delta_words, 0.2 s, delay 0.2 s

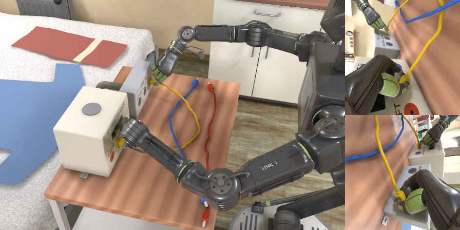R -60 912 1243, -55 83 11, -21 -1 -98, 10, tips 18 31 124, 16 66 126, 6 45 63, -10 43 56, -22 42 51. L -156 911 885, -50 85 17, -30 2 -95, 4, tips 18 -36 124, 16 -63 126, 6 -45 63, -10 -43 56, -22 -41 51. Base. Camera 1809, 0 66 75, 100 0 0

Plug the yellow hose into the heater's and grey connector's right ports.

R right 11 down 2 near 2 ccw 1 tipright 1 open 13t498490500i499507500m500499509r500498508l500498505 L left 5 near 3 ccw 1 close 4t503467483i507538481m500500500r500500500l500500500 B500500500
